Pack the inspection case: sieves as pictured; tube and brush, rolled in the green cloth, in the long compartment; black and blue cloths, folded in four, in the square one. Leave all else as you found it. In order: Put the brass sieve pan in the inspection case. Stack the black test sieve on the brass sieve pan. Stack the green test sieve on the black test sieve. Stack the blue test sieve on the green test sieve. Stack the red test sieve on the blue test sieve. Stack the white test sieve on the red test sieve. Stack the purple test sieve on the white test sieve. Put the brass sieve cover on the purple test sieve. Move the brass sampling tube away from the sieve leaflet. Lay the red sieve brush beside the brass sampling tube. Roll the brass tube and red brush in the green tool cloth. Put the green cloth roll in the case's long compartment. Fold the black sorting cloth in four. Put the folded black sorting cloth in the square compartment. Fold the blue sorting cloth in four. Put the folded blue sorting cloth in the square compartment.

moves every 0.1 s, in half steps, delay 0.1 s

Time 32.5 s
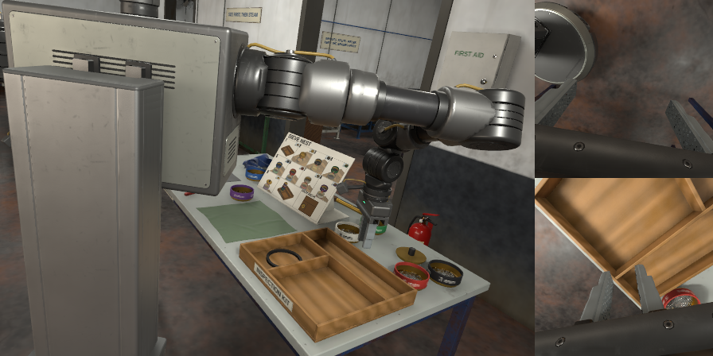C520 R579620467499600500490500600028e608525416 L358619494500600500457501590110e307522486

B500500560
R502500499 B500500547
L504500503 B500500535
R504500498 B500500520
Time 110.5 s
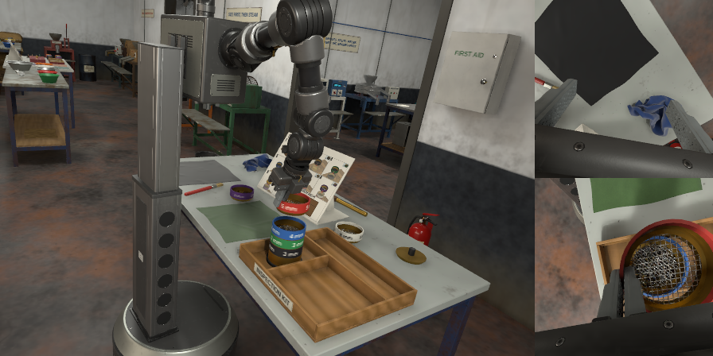C520 R524616501480593532585500553004e523490473 L443589724500600499539500592110e395499755

hold
hold
hold
R502504500e496508497
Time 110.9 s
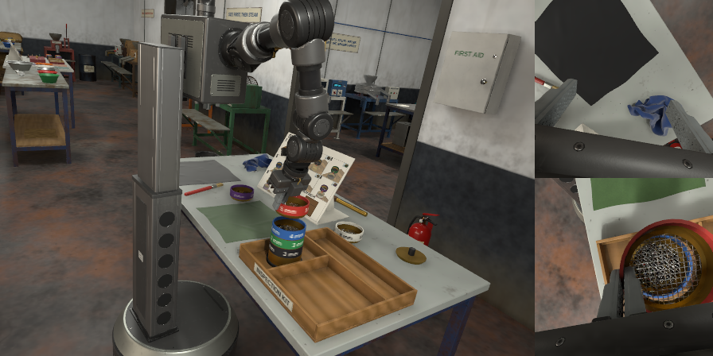C520 R524617501480593531585501553004e523490473 L443589724500600499539500592110e395499755

R502512500
R502522500
R498526500
R500530500
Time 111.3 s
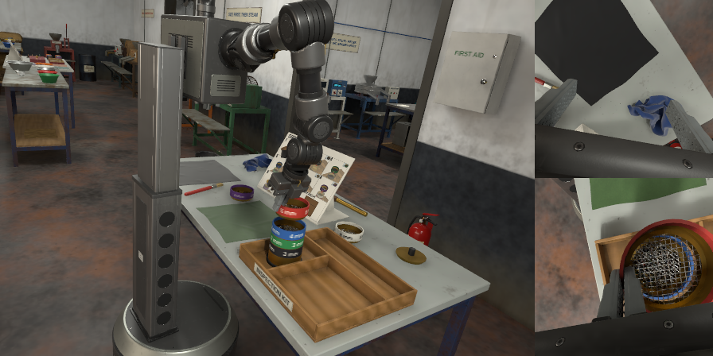C520 R524620501480593531585501553004e525494472 L443589724500600499539500592110e395499755

R500530500
R502528500
R502524498
R500520500
